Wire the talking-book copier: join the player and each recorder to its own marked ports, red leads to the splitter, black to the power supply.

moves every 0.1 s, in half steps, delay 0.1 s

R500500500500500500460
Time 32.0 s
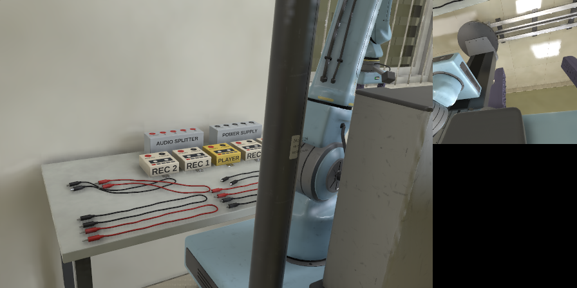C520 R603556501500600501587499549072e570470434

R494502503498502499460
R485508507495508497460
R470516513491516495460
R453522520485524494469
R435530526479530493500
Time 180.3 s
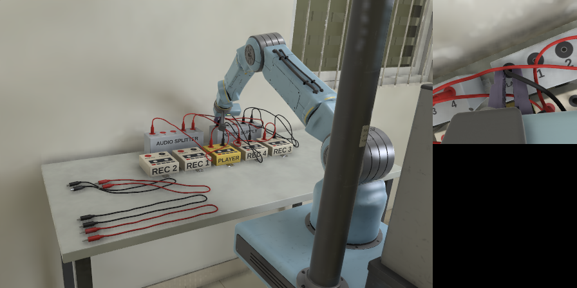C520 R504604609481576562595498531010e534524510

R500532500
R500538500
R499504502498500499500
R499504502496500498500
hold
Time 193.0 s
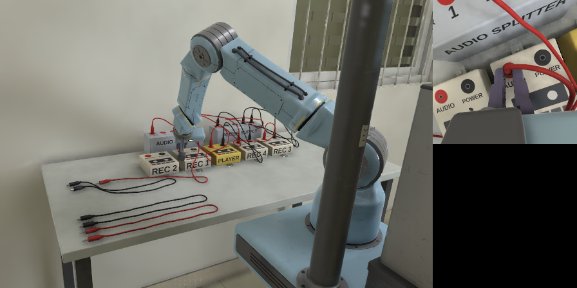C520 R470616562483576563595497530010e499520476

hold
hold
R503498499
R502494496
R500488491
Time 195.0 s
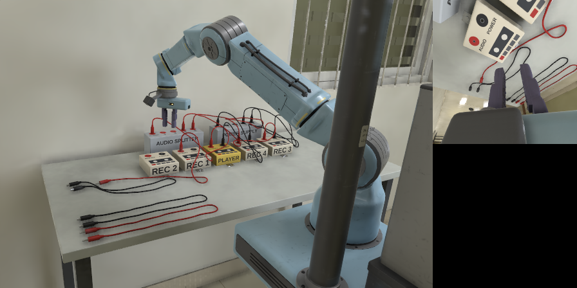C520 R459590541498600490595499469021e505517481

R437504461461534522500
R437504461461536524500
R437504461461534524500
R435502464464534528500
R435500464466534529500
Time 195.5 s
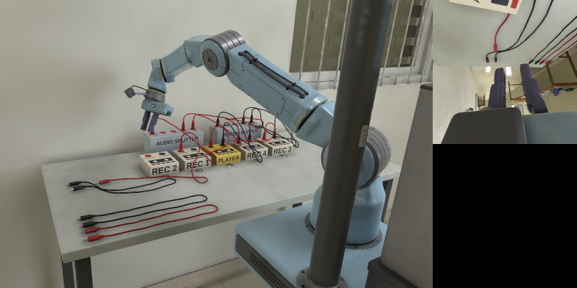C520 R443591530472587461581500441021e505524487

R442500468471532528500
R452502476477528526500
R466502483482520520500
R477500487489512512500
R488500493494506506500
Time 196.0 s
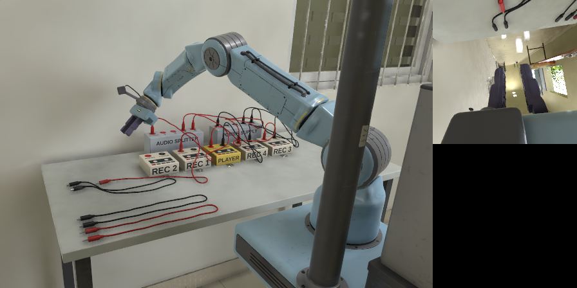C520 R429591523442566453563500422021e506525489

hold
hold
hold
R495516497
R489534492
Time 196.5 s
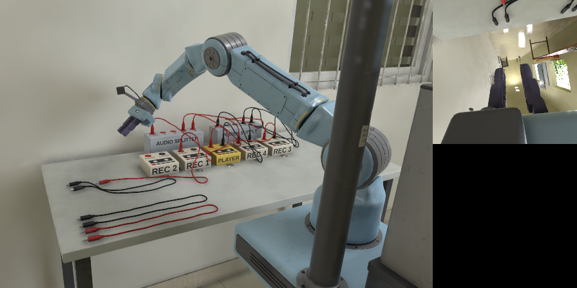C520 R427591522439564453561500420021e506525489

R480558482500498500500
R472576476502496501500
R467594473502496501500
R465600472500496500500
R471592475500496500500
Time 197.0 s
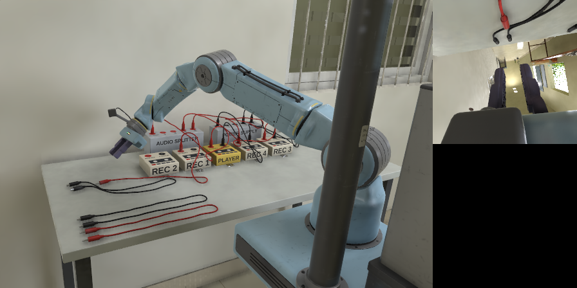C520 R420610516440564452563500422021e501536489

R475580479
R483558486
R490542492
R496524498
R498512499
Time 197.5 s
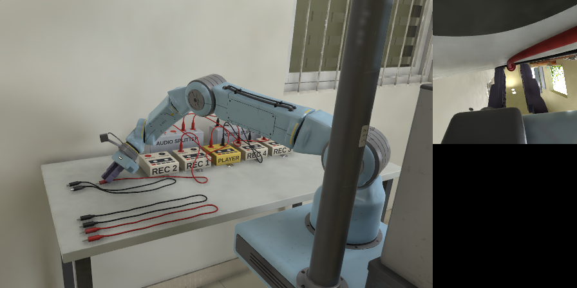C520 R415628512441564451564500423021e496552489

hold
hold
R500504500501500498480
hold
hold
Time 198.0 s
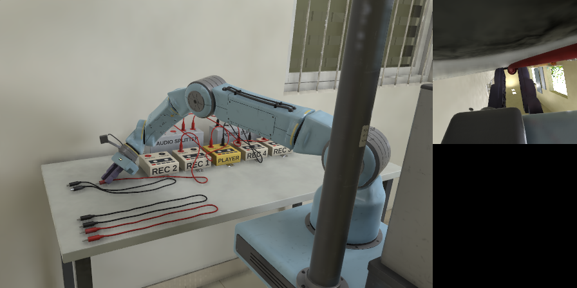C520 R415628512441564451564501423012e496553489

hold
hold
hold
R500500500
R500492500e495494493
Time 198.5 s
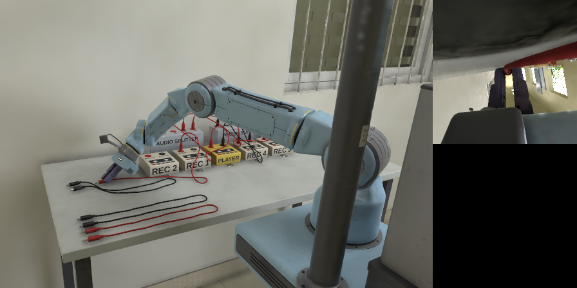C520 R415628512441564451564500423010e496553489

R504476502501498498500
R507458508505494496500
R516444516509490491500
R526438519515484485500
R539434521520478479500
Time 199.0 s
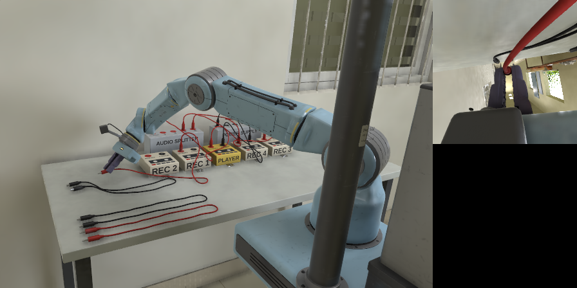C520 R418619514447569451568501427009e496547488

R550438525528472474500
R555442528533468473500
R558448532535466474500
R558452539537466475500
R556454547539466478500
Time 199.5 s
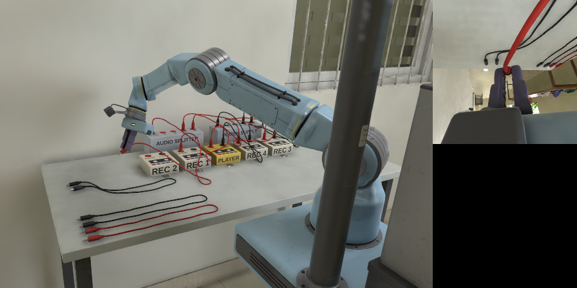C520 R432603522477590464585501448009e496535483

R551456553540468481500
R543456558541468484500
R537460566543466485500
R530466574543468487500
R523474583544468490500
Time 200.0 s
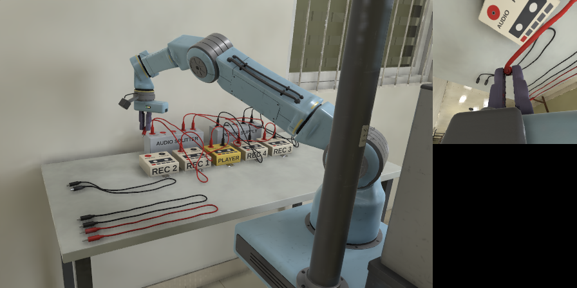C520 R444591537499600497597500476010e497526478

R519482590544466495500
R515490597545466497500
R512494598546468500500
R512500598546466503500
R515504593545466506500
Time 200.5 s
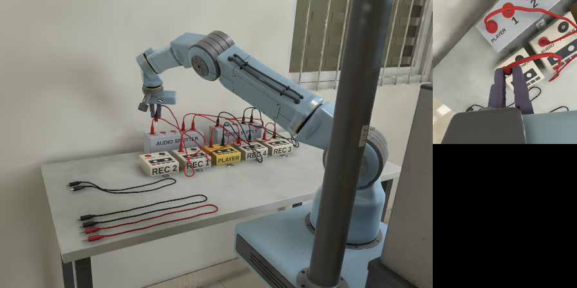C520 R449587565496591541600500510010e499525479

R515514577539472508500
R510526560533476507500
R506536542524482506500
R503540527516488504500
R499538513
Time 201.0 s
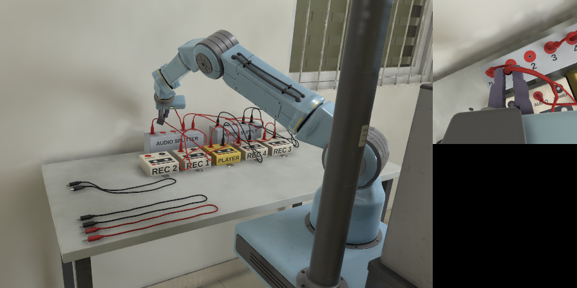C520 R452593579482578561596500528010e501524482

R497528505
R499514502
hold
hold
hold
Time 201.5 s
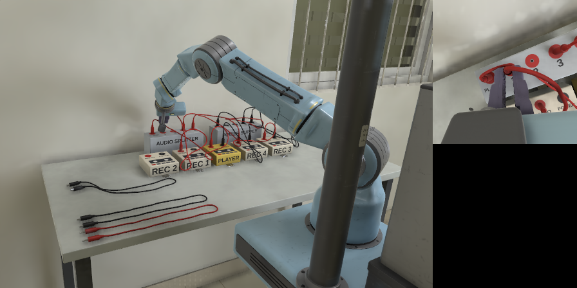C520 R452598580481576562595499530010e500528484

hold
R500504500
R500508500
R498512499
R498512499
R500510500
R500510500
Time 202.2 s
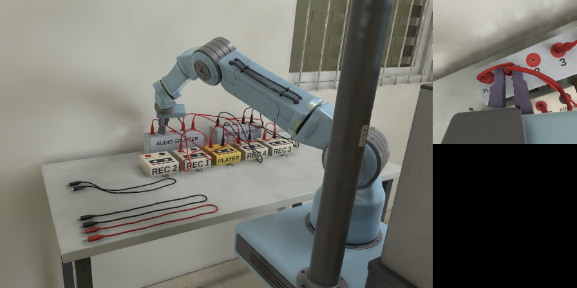C520 R451600580481576562595499530010e500529484

R500510500502500501500
R500512500
R500514500
R500514500
R500516500
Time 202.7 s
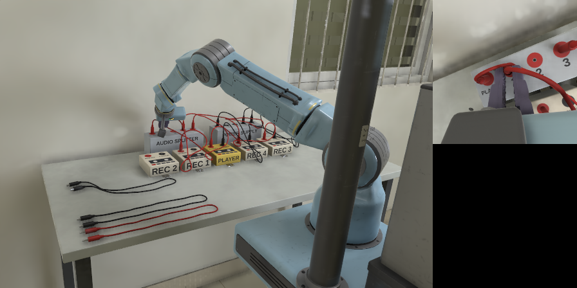C520 R451602580481576563595499530010e499531484

R500516500
R500520500
R500522500
R500526500
R500526500
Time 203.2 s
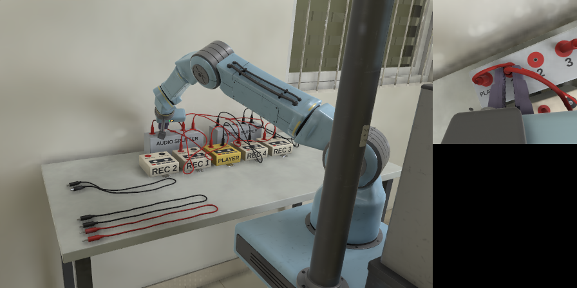C520 R451604580481575563595499530010e499531484

R500528500496500498500
R500532500
R502536501
R499504502498500499500
R500504500496500498500
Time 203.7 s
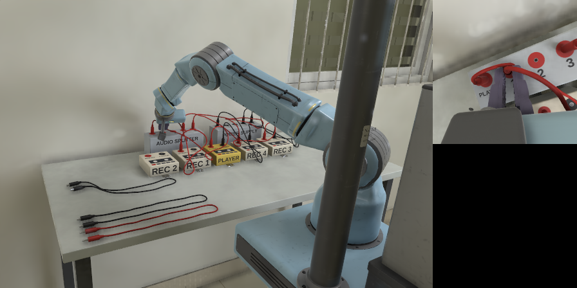C520 R451604580480574564595499530010e498532484

hold
hold
hold
hold
R501504498496500500510
hold
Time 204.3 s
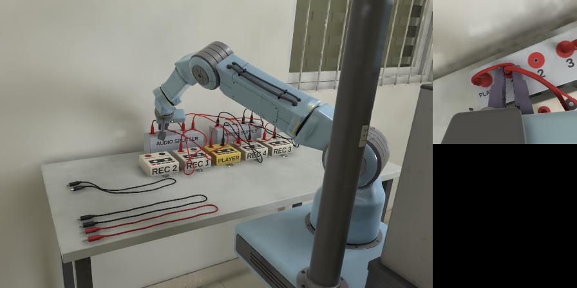C520 R451604580481575563595499530010e499531484

hold
R502500501
R503498499
R502494496
R504484489500502500500
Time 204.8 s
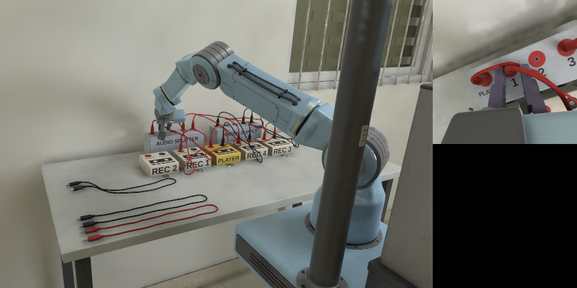C520 R451605580481576562595499530020e499531485

R504470480498504499500
R506458472492506498500
R508452468484512496500
R509454466476520494500
R505462462467526493500
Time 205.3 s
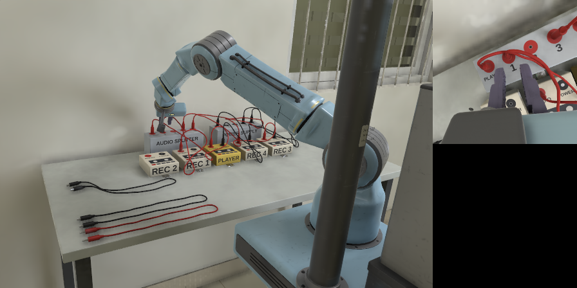C520 R453595573487581557597500523020e500523479

R501474457460530494500
R498486449457532495500
R498496437455532498500
R499504431454532500500
R498506428455534503500
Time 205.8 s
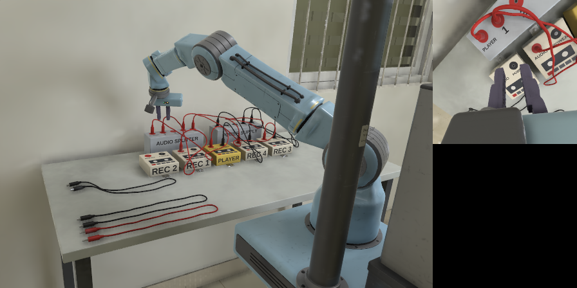C520 R453590561500596528600500498020e500525482

R493508425455534507500
R489504428456534510500
R484504434455534512500
R475504441456532514500
R469504449458532518500
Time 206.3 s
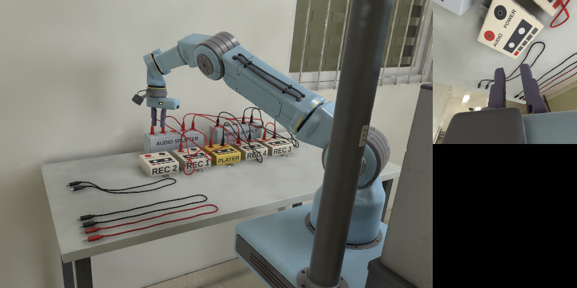C520 R450591541494599484593500464020e502526485

R461502456459534521500
R456502464461532522500
R449502468461532524500
R447500471463534525500
R449500472467532527500
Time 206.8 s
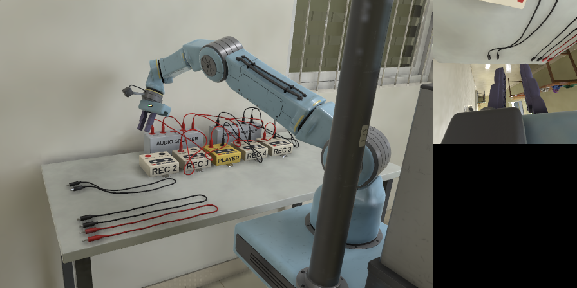C520 R439591530466583457579500438020e505529490

R456500476471528528500
R468500480479524522500
R481500485485518515500
R491500488490510510500
R496500495
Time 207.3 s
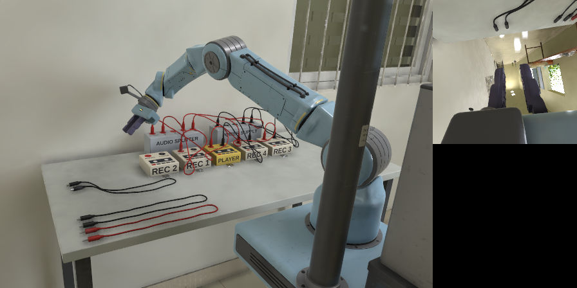C520 R430591525442566451564499423020e506527490

R498500499
hold
hold
B500503500
B500513500
B500529500
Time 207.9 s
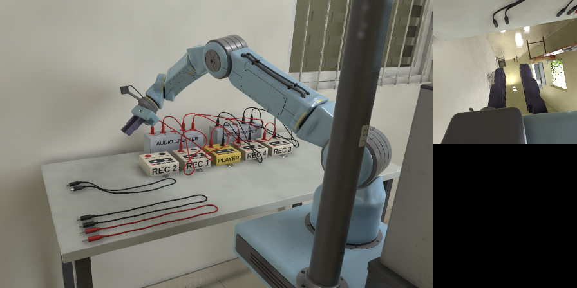C520 R429591524440563451563499422020e505526490

B501542500
B501546500
B500540500
B500528500
B501512501
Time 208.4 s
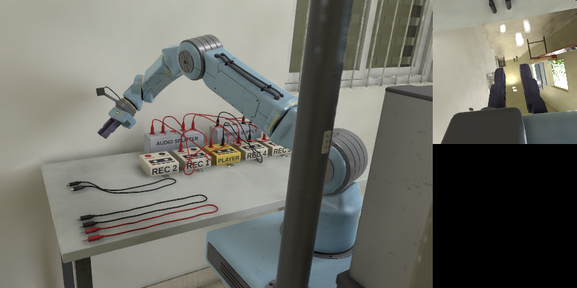C520 R412591514440563451563499422020e489526481

hold
hold
hold
hold
hold
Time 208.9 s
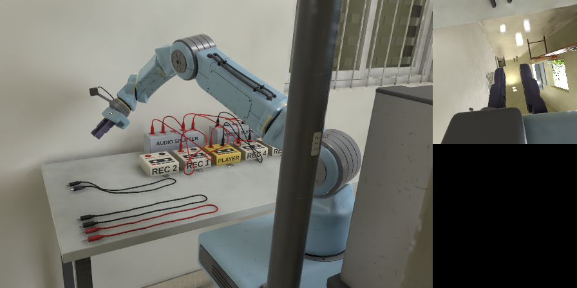C520 R409591513440563451563499422020e486526479

R498502499
R492514498
R485530494
R474556488
R465578485
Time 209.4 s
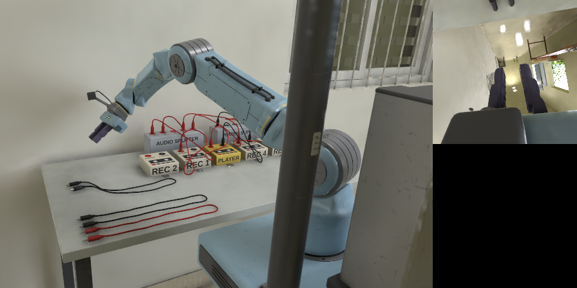C520 R407596512440563451563500423020e485529480

R457594483503502499500
R455598482
R461590483
R468578487
R481560489
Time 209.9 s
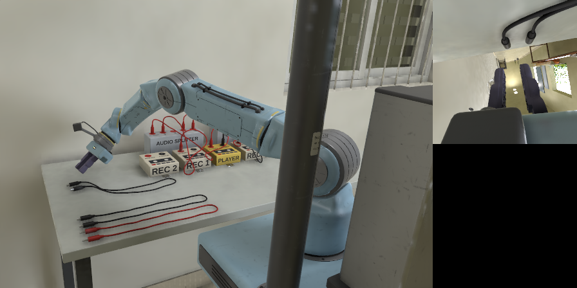C520 R396620508440564452563500422020e478548480

R490542492
R496524498
R498512499
hold
R500502500
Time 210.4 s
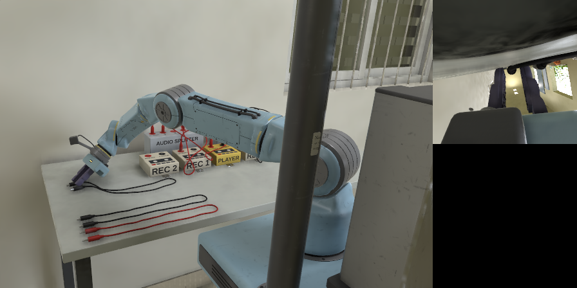C520 R394628506440564452563500422020e476558480

hold
hold
R500502500501500498480
hold
hold
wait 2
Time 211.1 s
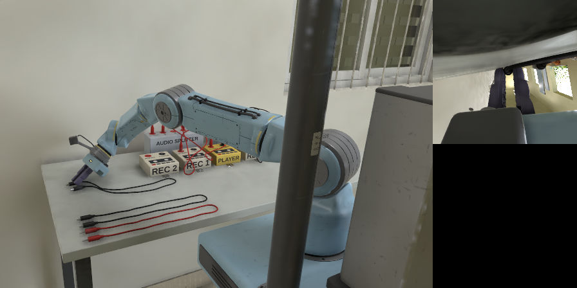C520 R394628506440564452563500422011e476558480

hold
R500496500
R500488500
R505472503501498498500
R513454509505496496500
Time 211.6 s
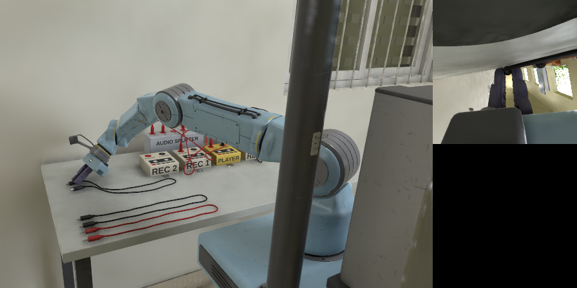C520 R394627506441565452563500422009e476556480

R525438516509490491500
R540422522515482485500
R555418533520476479500
R569416540528472474500
R580422549532468472500
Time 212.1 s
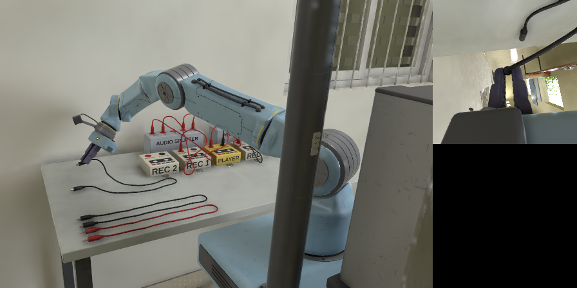C520 R403610511454575453572501430009e478543479

R585428553535466474500
R593436560537466475500
R596446562539466478500e514442483
R597462565540468481500
R601476569542466482500
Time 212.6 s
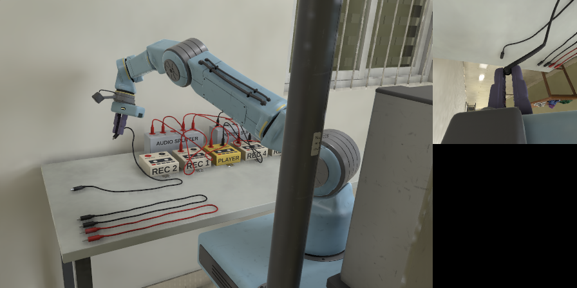C520 R426592526485595473589501455009e483528476

R605488571543466485500
R607496575543466487500
R606500574544468490500
R607500575545466493500
R602500572543468496500
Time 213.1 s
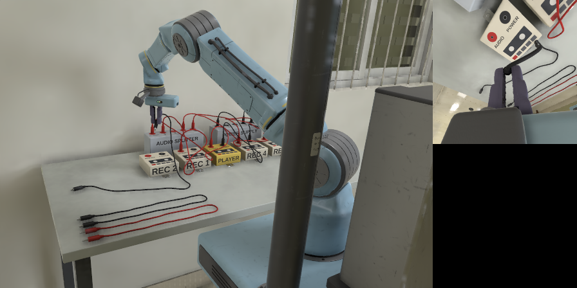C520 R454588545500600510599501484009e489512471

R598502570544468499500
R583512564543468501500e539468508
R566528554541470504500e539482521
R546544546538472505500e548492538
R528562536534476505500
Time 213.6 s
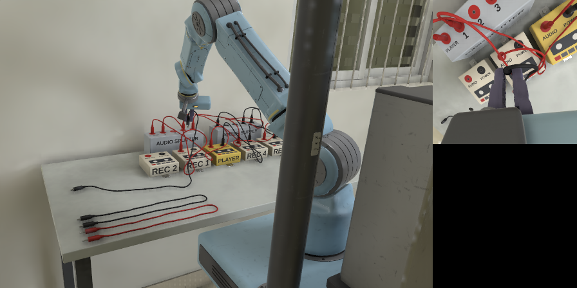C520 R479592563491587549599501517010e503502475

R512572525527480505500
R501572514518486505500
R499558506510492503500
R499536502
R499520502502500501500
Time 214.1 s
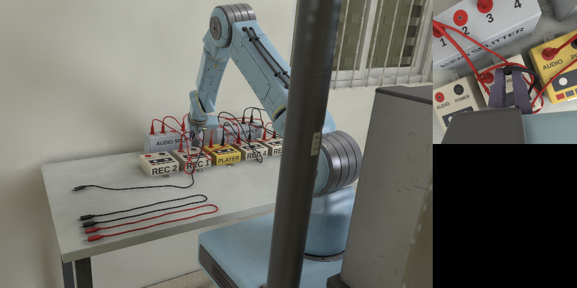C520 R482607568481577561596500530009e510508485

R500508500
hold
hold
hold
R502502501
R502506501
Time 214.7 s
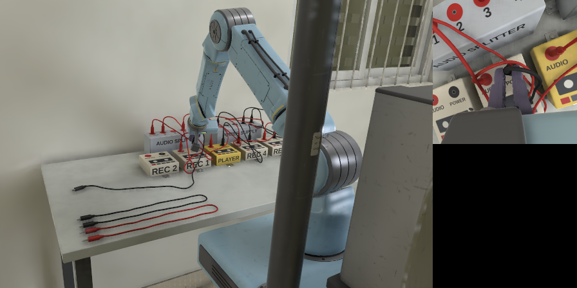C520 R482610568481576562596500530009e509509486

R502508501
R502510501503500499500
R504510502
R502512501
R502512501
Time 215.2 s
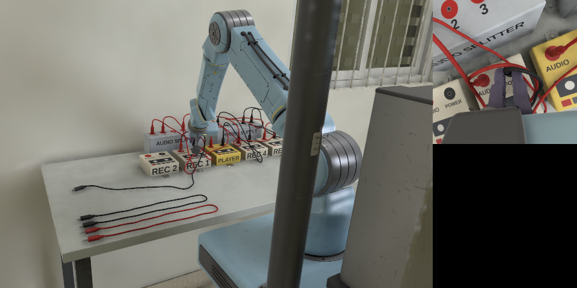C520 R482612569481576563596499530009e509511487

R500512500
R500512500
R498514499
R500518500
R500524500
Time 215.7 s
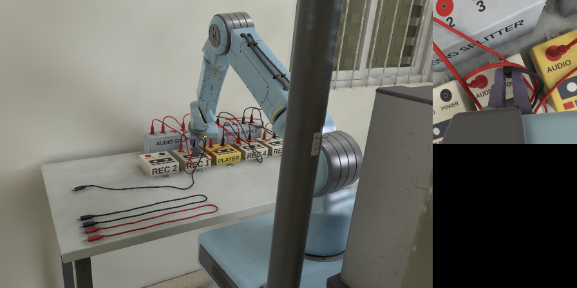C520 R482614569481575563596499530009e509512488

R500522500
R500526500496500498500
R500530500
R502530501
R499502502498500499500
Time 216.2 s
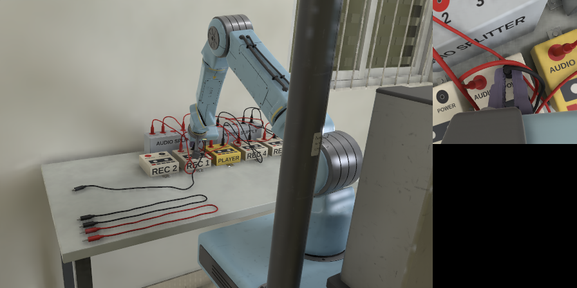C520 R482616569481575564595499530009e508514489

R502502501
hold
hold
hold
hold
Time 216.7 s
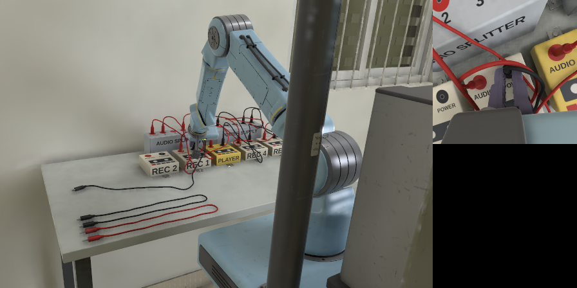C520 R482616569481575563595499530009e509513489

R502502501498500499511
hold
hold
hold
R503500499
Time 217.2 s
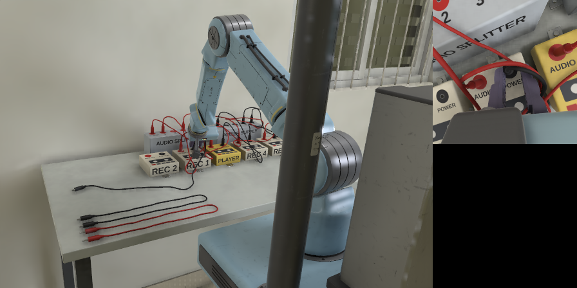C520 R482616569481576563595499530021e509513489

R502496496
R503488490498502499500
R505470482496502500500
R505452478494504499500
R508436473486510497500
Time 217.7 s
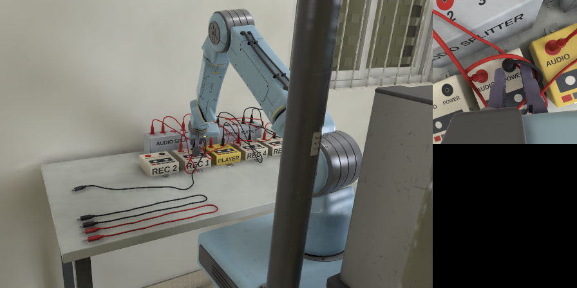C520 R483611566482577561596499529021e509510487

R507430470478516495500
R502430471472520494500
R493436471465522492500e472482455
R475448466462524495500e482492474
R465466460459528496500e488504493
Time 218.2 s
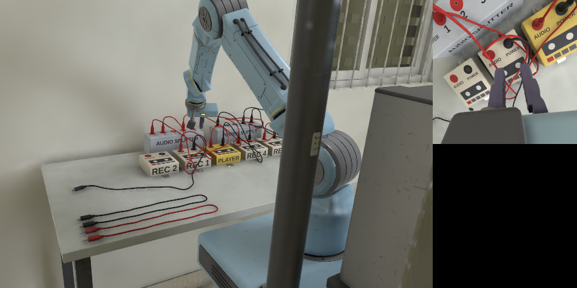C520 R482593557495592540599500511021e503500472

R444482453456530497500e485518507
R429496447455530498500e478532515
R418504441453530502500e472544519
R414506441454530505500
R414504444457528508500
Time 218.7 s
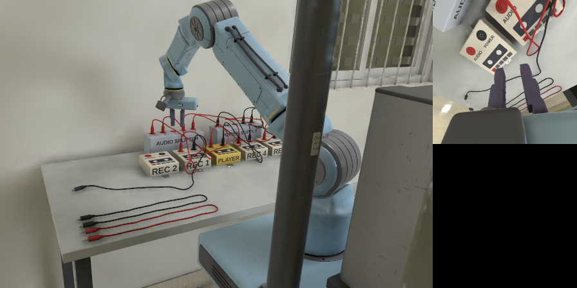C520 R465590544501600504599500485021e498506474

R413504443458528511500
R413504443456530514500
R411504442455530516500
R410504444458530518500
R408502443459528521500
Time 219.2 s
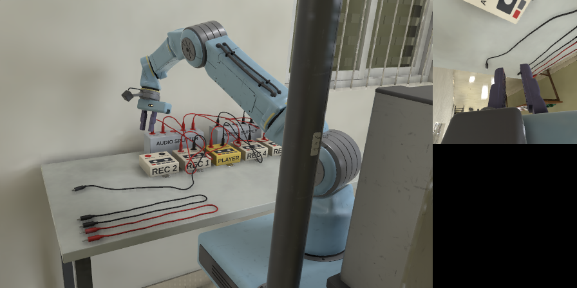C520 R442591529485593466591500459021e493518480

R410500444460528524500
R411500446461530524500
R419500453467528523500
R429500459472524521500
R447500471479518518500
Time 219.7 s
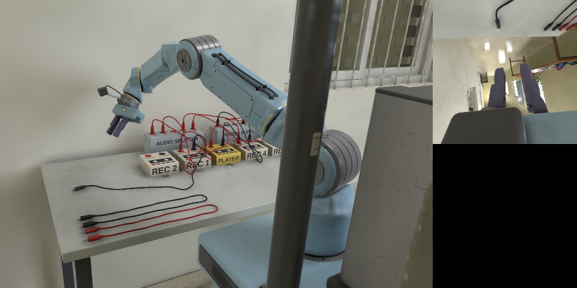C520 R417591514454570446577500436021e489527483

R465500481486510513500
R482500492492506507500
R493500496
hold
hold
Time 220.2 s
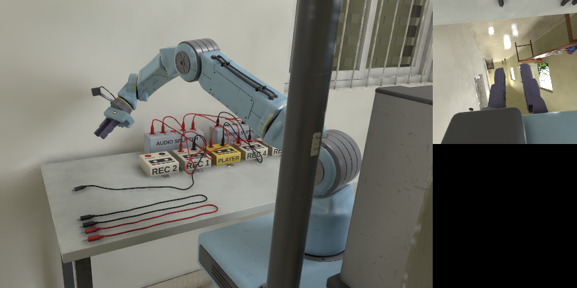C520 R413591512447563443573500432021e489528483

R494516494
R488532489
R478558479
R472576471502502501500
R466594466
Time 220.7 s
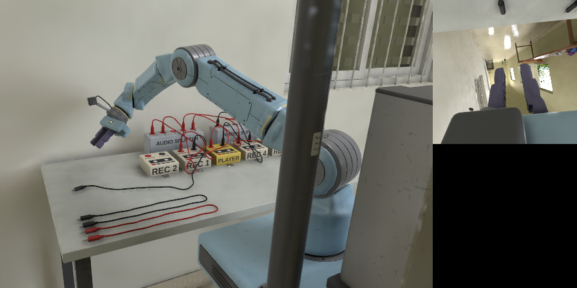C520 R409600508447563443573500432021e486532483

R465596465501502498500
R469590469
R477578476
R485560482502500501500
R490542490
